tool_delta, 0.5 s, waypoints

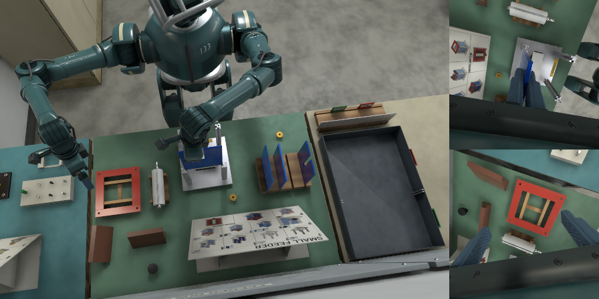R -456 932 275, -5 97 -24, -62 16 77, 110. L -110 862 314, -19 98 -3, -15 0 99, 6. Base. Camera 1209, 0 93 36, 100 0 0

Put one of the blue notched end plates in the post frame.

R500500500 L497502512500500500495 B500500500
